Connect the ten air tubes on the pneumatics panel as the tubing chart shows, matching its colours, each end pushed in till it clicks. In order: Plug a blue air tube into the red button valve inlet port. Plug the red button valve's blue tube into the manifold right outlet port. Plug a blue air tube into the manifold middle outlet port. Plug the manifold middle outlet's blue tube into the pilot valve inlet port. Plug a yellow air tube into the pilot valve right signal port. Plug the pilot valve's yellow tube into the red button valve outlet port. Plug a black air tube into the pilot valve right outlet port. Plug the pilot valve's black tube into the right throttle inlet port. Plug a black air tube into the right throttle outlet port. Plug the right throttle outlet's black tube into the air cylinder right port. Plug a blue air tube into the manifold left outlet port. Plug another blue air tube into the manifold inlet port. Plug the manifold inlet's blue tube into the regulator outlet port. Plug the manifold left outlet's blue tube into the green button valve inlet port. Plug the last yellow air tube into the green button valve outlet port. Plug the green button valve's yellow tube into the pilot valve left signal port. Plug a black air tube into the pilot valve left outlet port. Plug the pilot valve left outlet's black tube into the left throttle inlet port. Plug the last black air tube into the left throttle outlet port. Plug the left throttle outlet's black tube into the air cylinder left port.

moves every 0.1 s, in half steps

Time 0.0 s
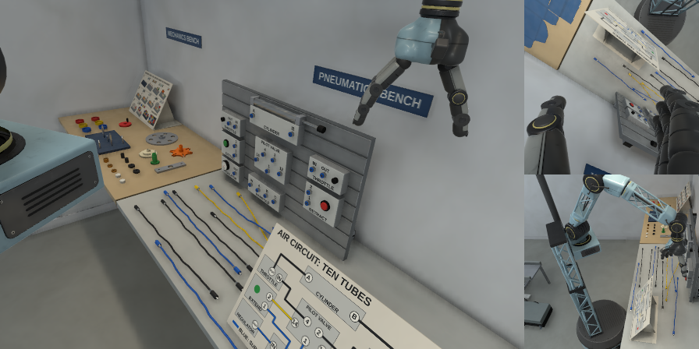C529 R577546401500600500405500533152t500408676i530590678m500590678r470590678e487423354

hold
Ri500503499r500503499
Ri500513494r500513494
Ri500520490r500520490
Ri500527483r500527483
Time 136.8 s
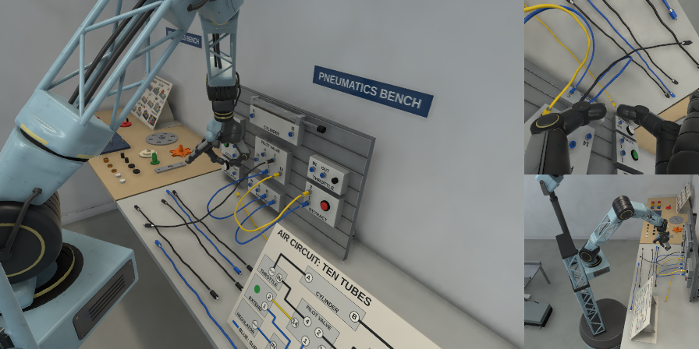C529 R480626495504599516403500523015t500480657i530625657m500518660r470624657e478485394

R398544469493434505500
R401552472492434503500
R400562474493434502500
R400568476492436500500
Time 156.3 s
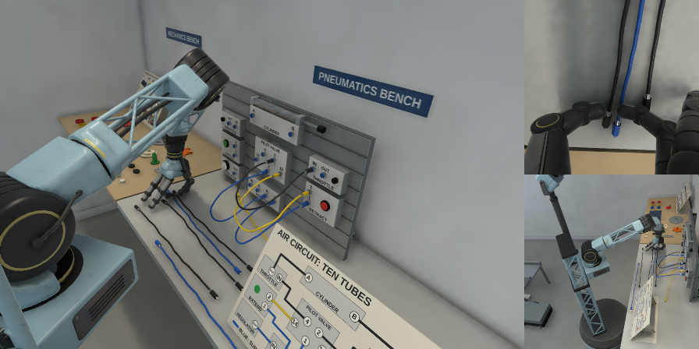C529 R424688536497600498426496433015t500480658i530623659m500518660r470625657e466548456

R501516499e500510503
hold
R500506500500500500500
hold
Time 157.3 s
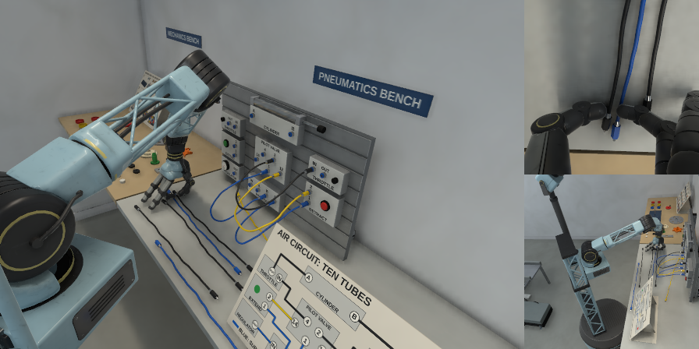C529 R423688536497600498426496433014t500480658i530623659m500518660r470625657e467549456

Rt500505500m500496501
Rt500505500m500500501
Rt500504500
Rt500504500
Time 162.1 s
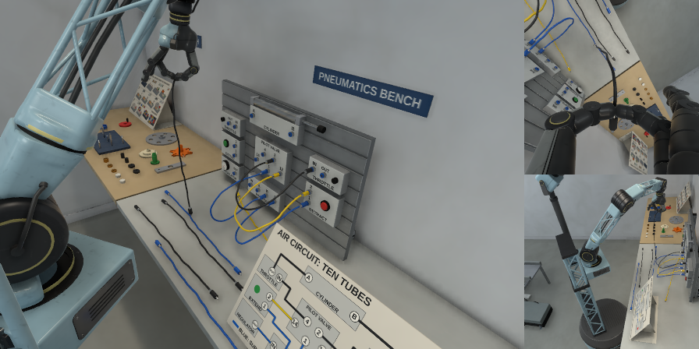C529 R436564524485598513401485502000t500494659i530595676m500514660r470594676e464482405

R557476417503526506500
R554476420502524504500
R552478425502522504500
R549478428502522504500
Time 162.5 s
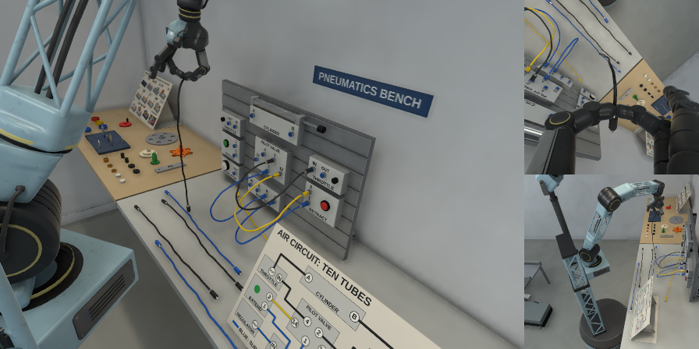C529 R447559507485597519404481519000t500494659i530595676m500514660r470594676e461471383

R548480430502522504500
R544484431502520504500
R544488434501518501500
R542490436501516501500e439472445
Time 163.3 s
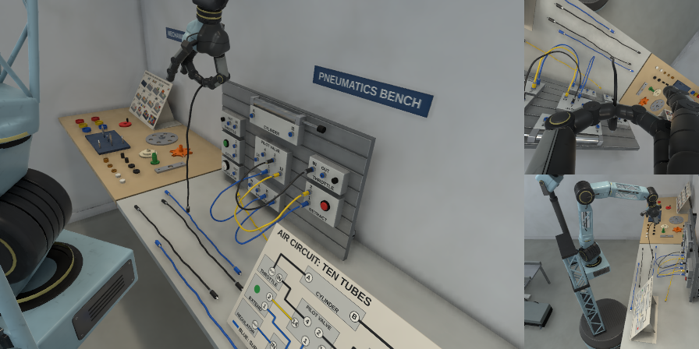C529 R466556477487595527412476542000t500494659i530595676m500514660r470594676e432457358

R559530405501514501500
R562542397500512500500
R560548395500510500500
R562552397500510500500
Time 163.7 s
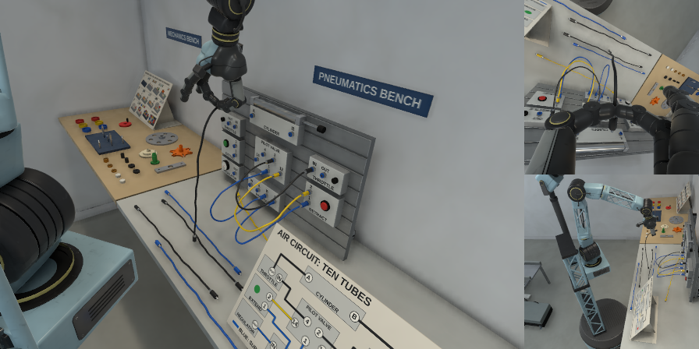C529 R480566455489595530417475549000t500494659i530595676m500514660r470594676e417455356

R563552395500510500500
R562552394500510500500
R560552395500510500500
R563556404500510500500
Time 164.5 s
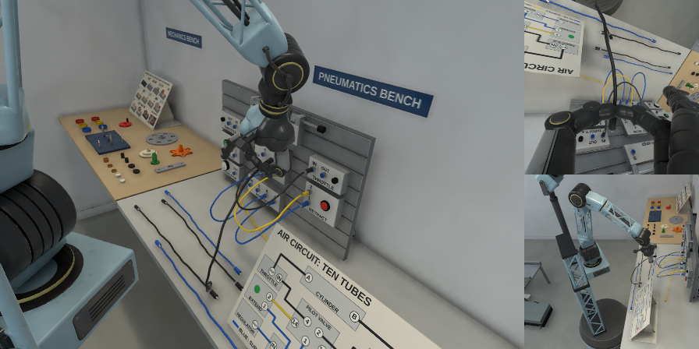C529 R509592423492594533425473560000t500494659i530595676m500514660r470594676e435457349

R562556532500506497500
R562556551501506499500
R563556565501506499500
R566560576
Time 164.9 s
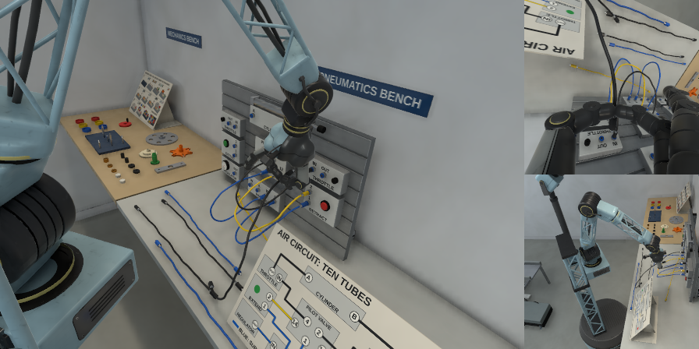C529 R523604434493594534427472563000t500494659i530595676m500514660r470594676e461465348

R569562582500504497500
R573566586501506499500
R573566583503506497500
R557550562
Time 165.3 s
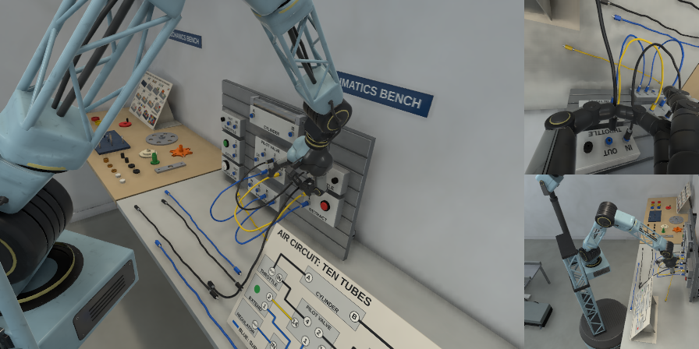C529 R539618450494594534429472565000t500494659i530595676m500514660r470594676e484478358

R534530539
R515512522
R508504512
hold
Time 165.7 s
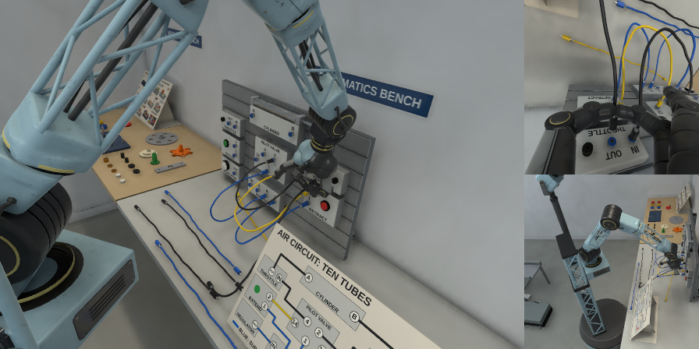C529 R543621454495594535429472565000t500494659i530595676m500514660r470594676e489482363

hold
hold
hold
hold
hold
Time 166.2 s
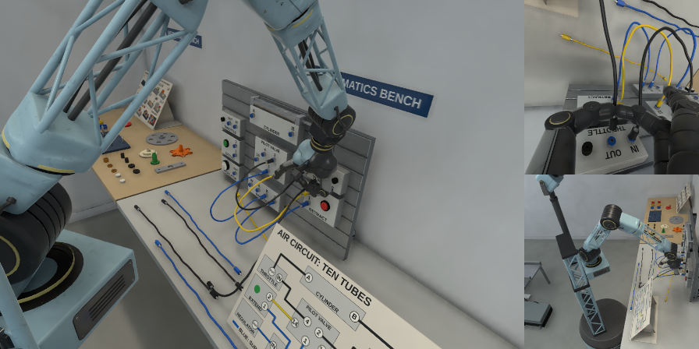C529 R543621454495594535429472565000t500494659i530595676m500514660r470594676e489482363

hold
R501500501
R504496504
R506494505
R507494504
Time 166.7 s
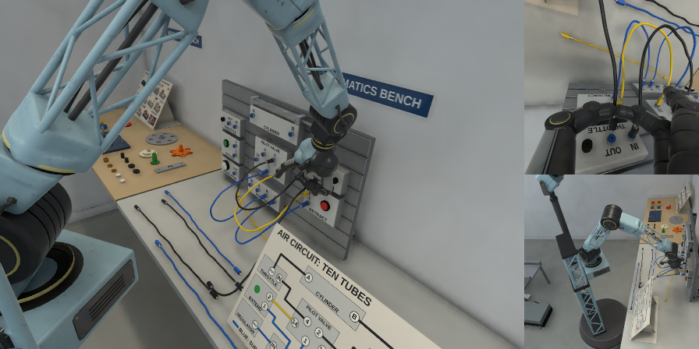C529 R544620455495594535429472565000t500494659i530595676m500514660r470594676e489482363

R507494504
R506494505
R506496505
R506502508
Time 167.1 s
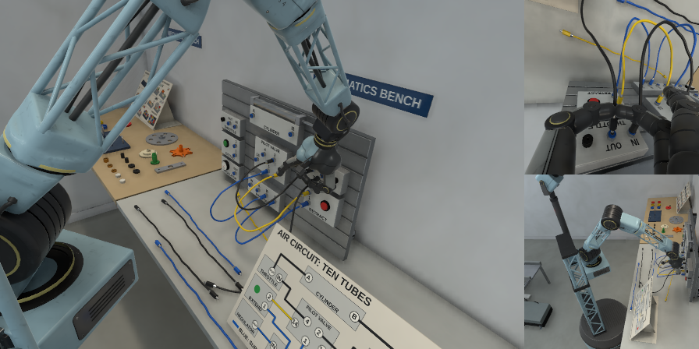C529 R545619456495594535429472565000t500494659i530595676m500514660r470594676e490483363

R506504508
R506504508
R506504508
R506504508
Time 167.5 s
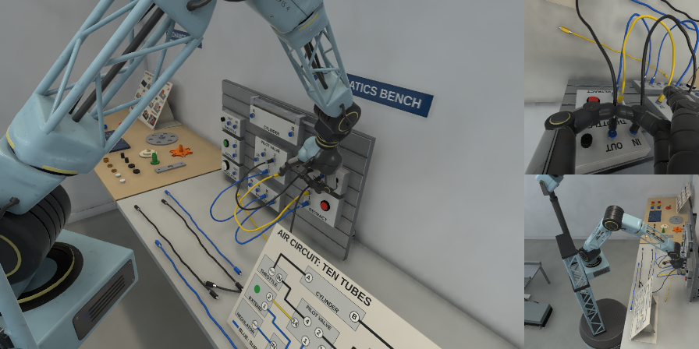C529 R547620458495594535429472565000t500494659i530595676m500514660r470594676e491484365

R506502508
R506500508
R508500510
R500500500
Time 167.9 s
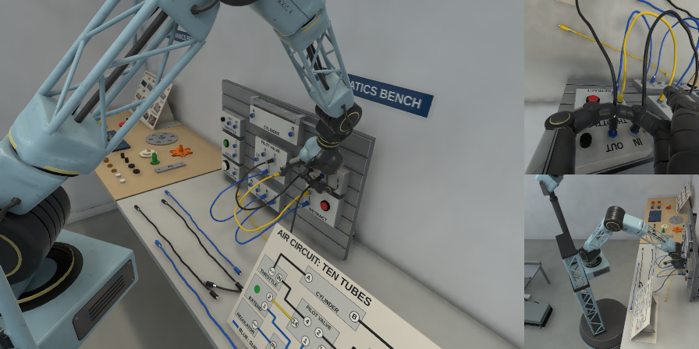C529 R547621459495594535429472565000t500494659i530595676m500514660r470594676e492485366

hold
R499496499
hold
hold
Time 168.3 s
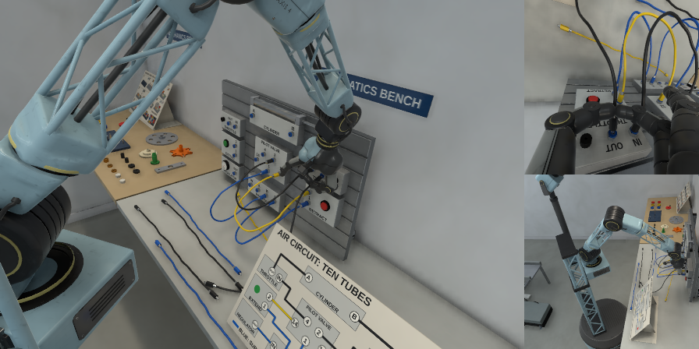C529 R547621459495594535429472565000t500494659i530595676m500514660r470594676e492485365

hold
R503490503
R504482504
R509482508
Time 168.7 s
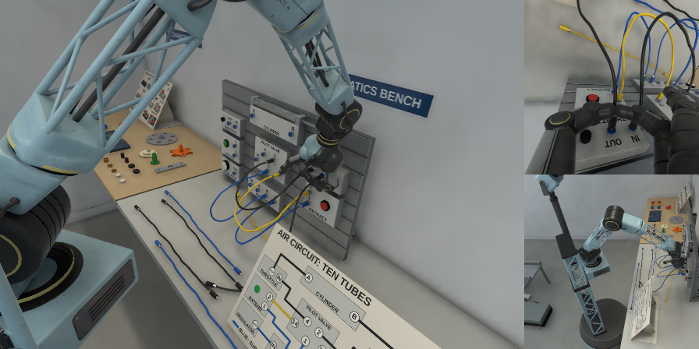C529 R547619459495594535429472565000t500494659i530595676m500514660r470594676e491484365

R513486512
R516490515
R518490516
R516492512
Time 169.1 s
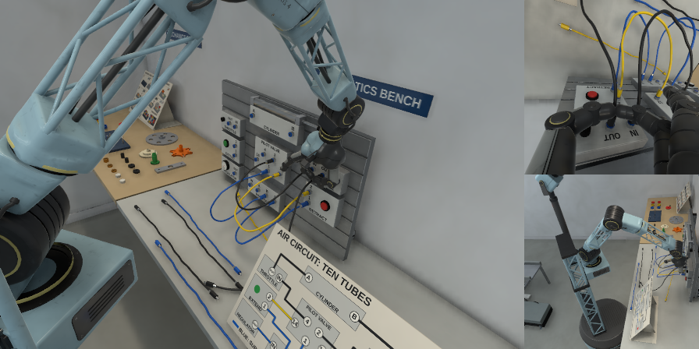C529 R548617460495594534429472565000t500494659i530595676m500514660r470594676e491485366

R518494513
R519496515
R519498515
hold
hold
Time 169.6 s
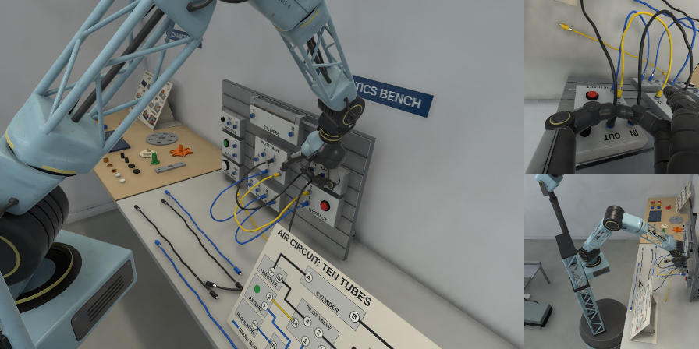C529 R548617460494594534429472565000t500494659i530595676m500514660r470594676e491485366

R509498505t500515488i500503499m500476485r500503499
R500498500t500503493i500514492m500486492r500514493
R499498499t500491498i500517491m500499499r500523486
Rt500486499i500525483m500504500r500522486
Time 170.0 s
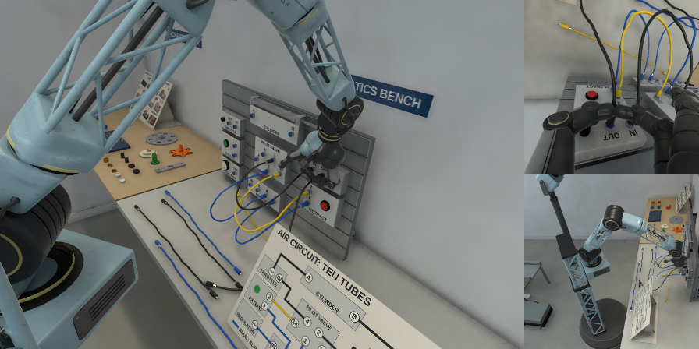C529 R548617460495594535429472565000t500491658i530607670m500513659r470607670e490484365

R501500499t500487499i500516489m500506501r500516489
Rt500492500i500510492r500509492
Rt500497500i500504496
Rm500500501r500504496
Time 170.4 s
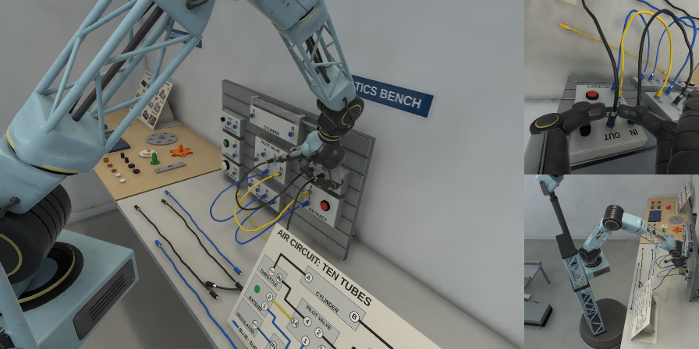C529 R548617460495594535429472565015t500480657i530623659m500518660r470620661e490484365

Ri500503497m500499500r500503497
Ri500503497r500503497
R497496497
R492480485499496501500r500503497
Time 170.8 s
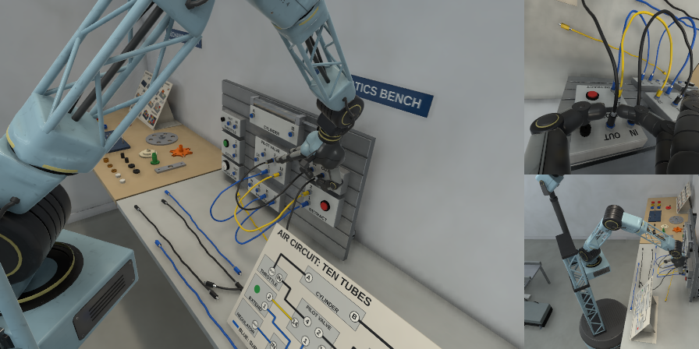C529 R548617460495594535429472565015t500480658i530621661m500518660r470619662e490484365

R480466468497488500500i500503497r500503497
R458468445494468500500r500503497
R437482432494448500500i500503497r500503497
R429504430493438499500
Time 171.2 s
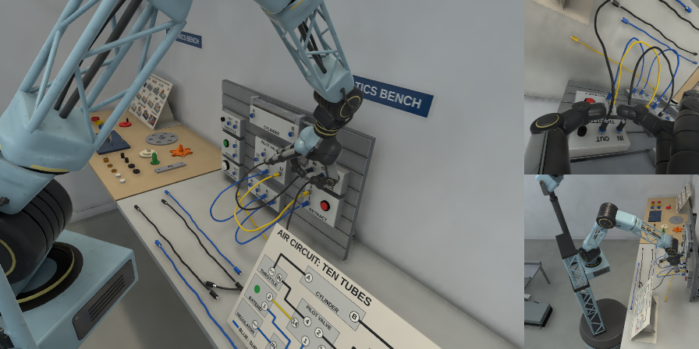C529 R539611449489595530416475548015t500480658i530619662m500518660r470616664e485479357

R426518436491434498500i500503497r500505496
R425530443491434498500i500503497r500506495
R427538447491436498500i500506494r500505496
R425548451493436496500i500507494r500505496
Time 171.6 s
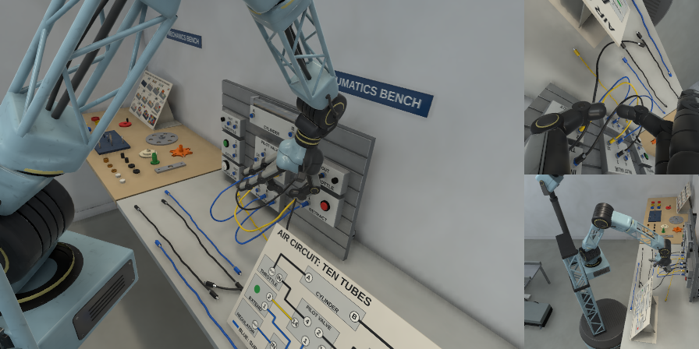C529 R525616437481596519403479509015t500480658i530618663m500518660r470618663e484477352

R421556456494436495500r500505496
R422568461495436493500i500505496r500505496
R421576466494436492500i500503497
R419584473495436490500
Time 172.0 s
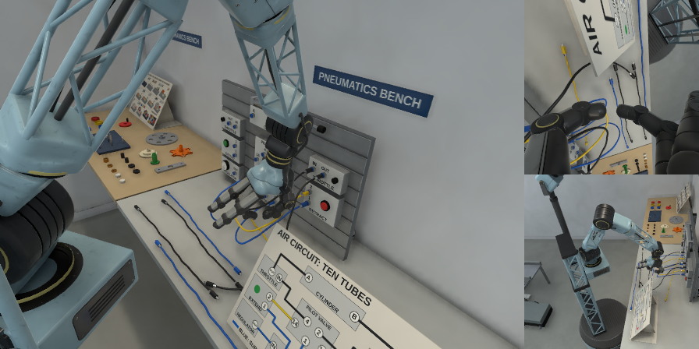C529 R506632426481598503411484458015t500480658i530624658m500518660r470623658e486479354

R418586477498438490500i500501499r500502498
R423582478499442489500
R428578481499444489500
R436568487501452490500
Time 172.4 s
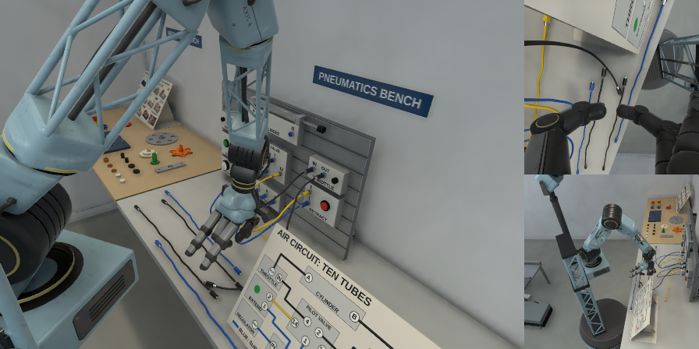C529 R492648422488599496434489426015t500480658i530625657m500518660r470623659e489483366

R444556490502460491500
R453550489501466493500e499516561
R457546491501468493500e504520555
R463538493503474494500e494514554
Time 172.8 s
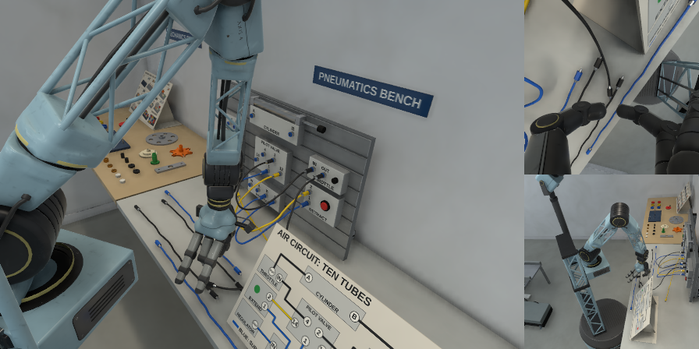C529 R479662419496600495462494408015t500480658i530625657m500518660r470623659e489487380

R471528496503480497500e483506555
R483514498501488499500e485502538
R496506499e492500517
R500502497e496500504
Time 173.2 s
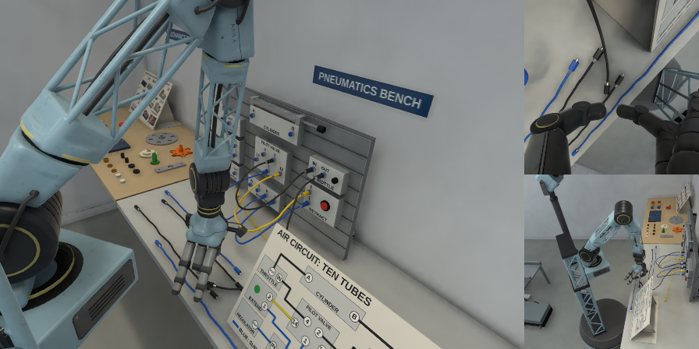C529 R476667419498600496471496404015t500480658i530625657m500518660r470623659e486488388

Re499500501
R499498501
hold
hold
R500502500r500502498
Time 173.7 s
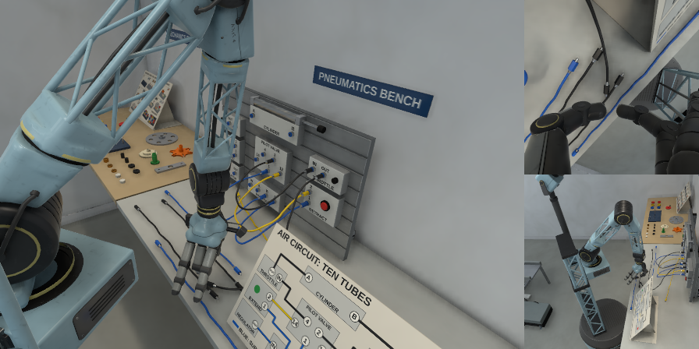C529 R475667419498600496471496404015t500480658i530625657m500518660r470623659e486487388

R506516500499500499500t500501500m500499499e510516512
R513534501496502499500t500503499i500497503m500496498r500500499e524532524
R523548502493506502500t500501500i500499500m500499500r500502498e537546528
R527554503492508503500t500502499i500498501m500497499r500502498
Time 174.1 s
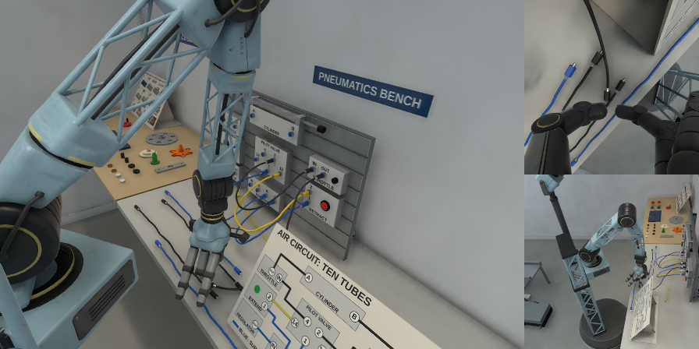C529 R478673419498600493469493405011t500481657i530624658m500515659r470620661e491494392

R528554501490506502500t500500501i500502498m500501501
R524552500490506502500r500505496
R516544501i500505496
R508536500497502500500i500504496
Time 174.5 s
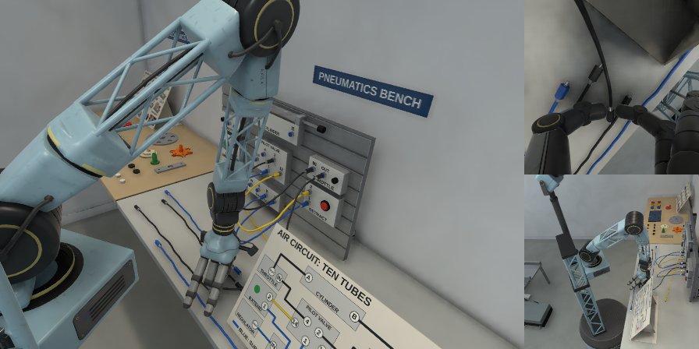C529 R483684419495599487465486407012t500481658i530623659m500516660r470623658e500506397

R504524501i500502498
R501514501
hold
hold
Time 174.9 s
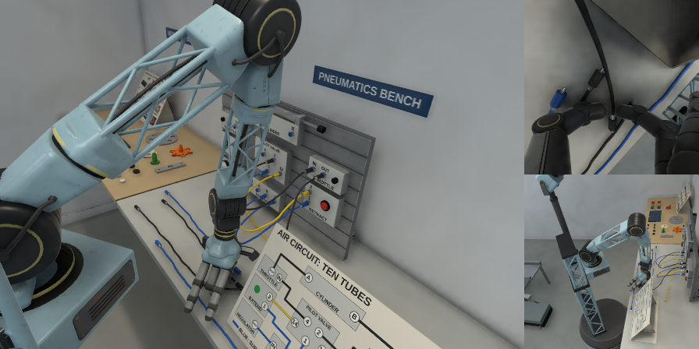C529 R484688419495599487465486407012t500481658i530625657m500516660r470625657e501509399

R500500500
hold
hold
hold
hold
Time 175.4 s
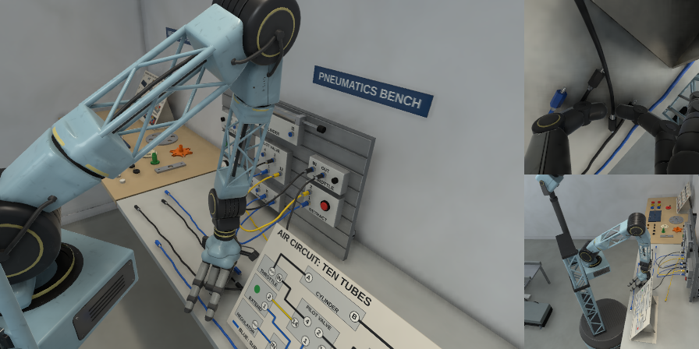C529 R484688419495599487465486407012t500481658i530625657m500516660r470625657e501509400

Rt500502500m500499501
Rt500505500m500495501
Rt500505500m500495500
Rt500505500m500494500
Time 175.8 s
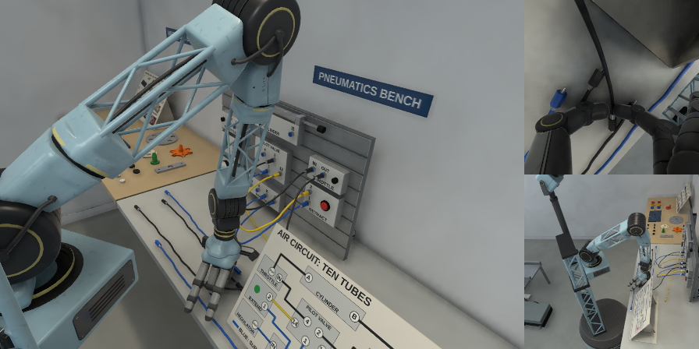C529 R484688419495599487465486407004t500485658i530625657m500512660r470625657e501509400

Rt500504500m500494500
Rt500504500m500495500
R500498500t500504500m500494500
R500492500t500505499m500494499
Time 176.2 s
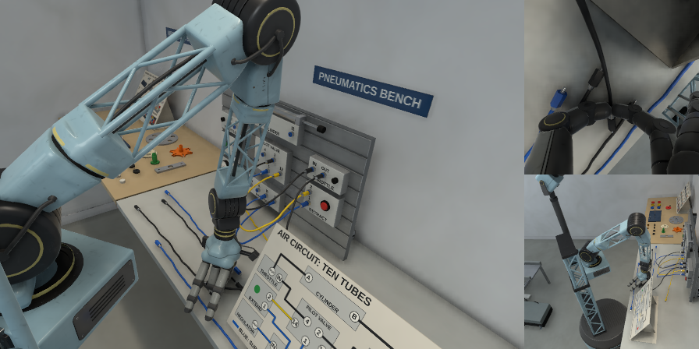C529 R484688419495599487465486407000t500488660i530625657m500509662r470625657e501509400

R499482501t500502498m500497498
R503472511t500509494i500496503m500487491r500497502
R507468520t500515490i500493506m500477484r500494505
R503478514t500519487i500493506m500471478r500493506
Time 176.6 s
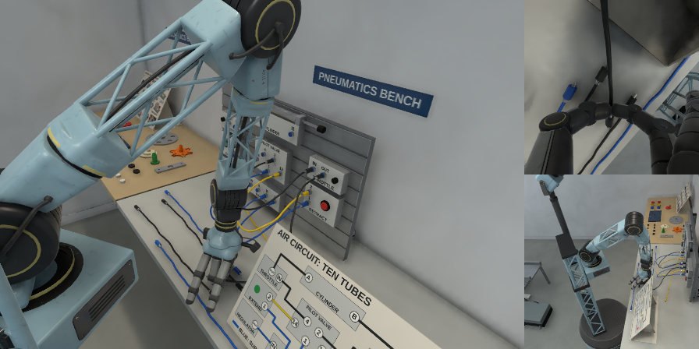C529 R484683421496599487465486407000t500488659i530621660m500508662r470622659e500505395

R502492504i500492506r500492506
Ri500492506r500492506
Ri500492506r500492506
Ri500492505r500492505
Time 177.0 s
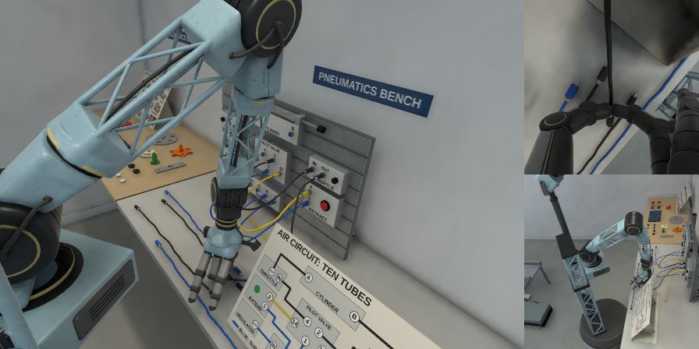C529 R484682422495599487465486407000t500488660i530611668m500508662r470611668e500505394

R500496500i500492505r500492505
R500474500501504499500i500492505r500492505
R498446496503508500500i500492504r500492505
R495424490509522502500r500493504
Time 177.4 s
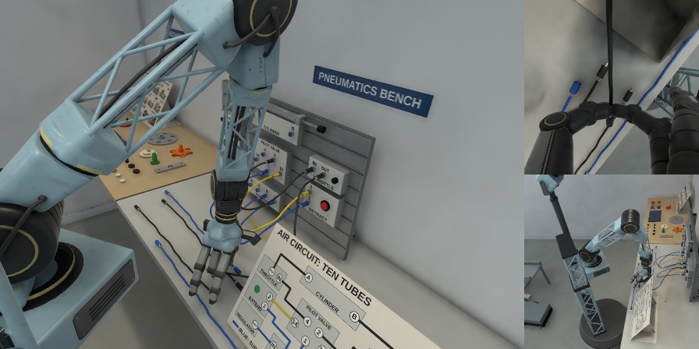C529 R484674422495599489460488409000t500488660i530600674m500508662r470601674e498500390

R495414482513536504500r500496502
R495410482516546504500i500496502
R498408493519556503500r500498500
R506408511521564500500
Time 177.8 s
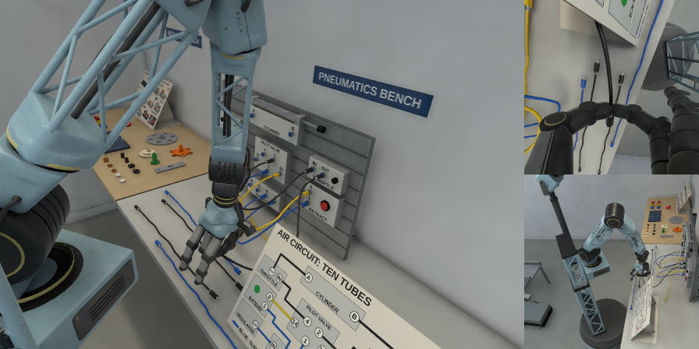C529 R483654420493600504429498429000t500488660i530596676m500508662r470597675e488483369

R517408535520568499500r500497501
R525410558518568498500i500499500
R535412578515568495500
R539416585514566494500
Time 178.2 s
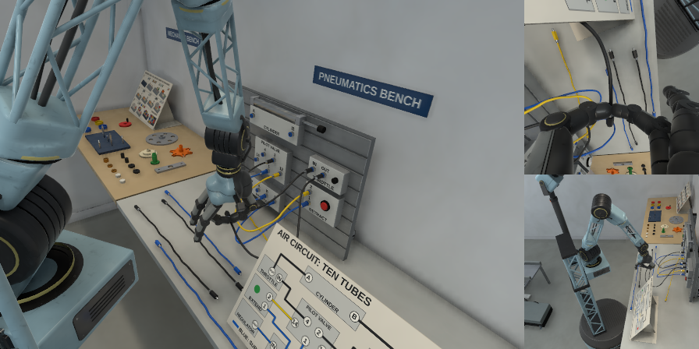C529 R490634433503598518404508474000t500488660i530594676m500508662r470595676e470470361

R536426582511558494500
R533436573510550492500e445478525
R530444568508546491500e459486522
R528448564507542490500e469492523
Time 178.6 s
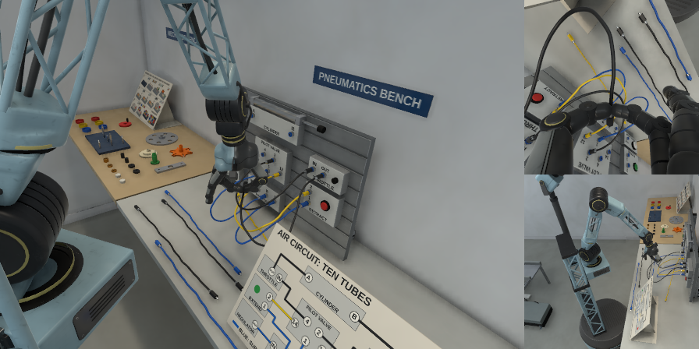C529 R496622447514597521401513508000t500488660i530594676m500508662r470595676e458465366

R528450564504542490500e477496525
R529452564504542490500e479498532
R528456564504540490500
R527458562504538490500
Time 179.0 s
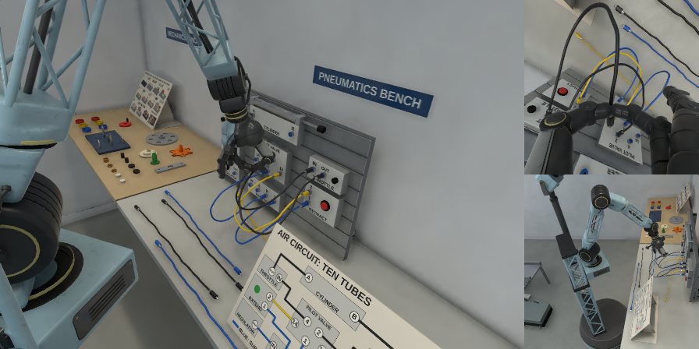C529 R503610463528594517411519542000t500488660i530594676m500508662r470595676e453465373

R528460561502538489500
R536460571501542487500
R545458584499548486500
R545466581498542487500
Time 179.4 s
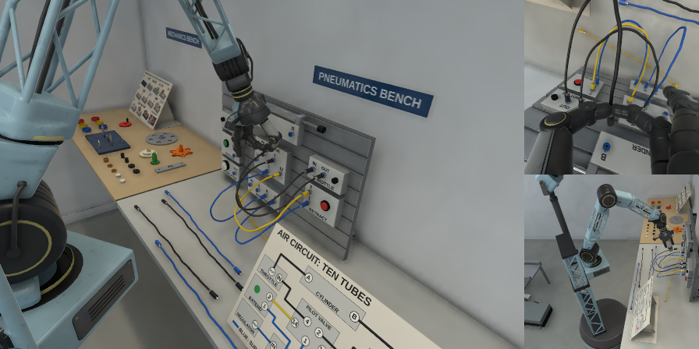C529 R512601479540591506432525569000t500488660i530594676m500508662r470595676e453468385

R537486558500526492500
R526500531500512494500
R513504512t500519486
R506504505e510506501
